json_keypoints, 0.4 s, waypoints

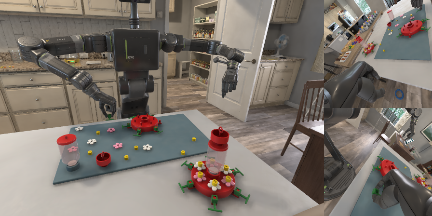R 305 -201 69, 0 0 -100, 5 100 0, 5, tips 15 31 124, 16 58 125, 7 44 68, -10 40 60, -21 40 54. L 411 412 165, 0 -1 -100, -70 71 -1, 16, tips 15 -25 125, 15 -69 125, 6 -43 74, -10 -41 65, -22 -39 60. Base. Camera 1160 -195 462, -87 29 -39, 31 95 2
{"right": {"points": [305.0, -201.1, 189.3, 304.3, -213.8, 69.4, 305.5, -189.1, 69.3], "thumb": [14.8, 31.5, 124.0], "index": [15.8, 58.2, 125.4], "middle": [6.6, 44.2, 67.5], "ring": [-9.7, 40.0, 59.6], "little": [-21.2, 39.6, 54.2]}, "left": {"points": [410.7, 413.1, 285.2, 398.3, 425.4, 165.1, 423.7, 399.6, 165.3], "thumb": [14.7, -24.9, 124.7], "index": [15.0, -68.8, 125.2], "middle": [6.4, -43.4, 74.3], "ring": [-10.1, -40.7, 65.5], "little": [-21.6, -39.3, 59.6]}, "base": [0.0, 0.0, 0.000]}

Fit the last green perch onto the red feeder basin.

{"right": {"points": [330.3, -110.3, 208.3, 334.8, -118.8, 88.3, 325.3, -101.2, 88.4], "thumb": [15.2, 38.5, 122.3], "index": [16.9, 51.4, 123.3], "middle": [6.6, 44.1, 64.9], "ring": [-9.7, 41.0, 58.0], "little": [-21.2, 40.3, 52.5]}, "left": {"points": [412.3, 414.0, 284.3, 399.7, 426.0, 164.2, 425.0, 400.3, 164.4], "thumb": [14.8, -24.9, 124.8], "index": [14.4, -69.3, 125.2], "middle": [6.3, -43.7, 73.9], "ring": [-10.2, -40.8, 65.6], "little": [-20.7, -39.3, 58.9]}, "base": [-0.1, -0.1, 0.000]}
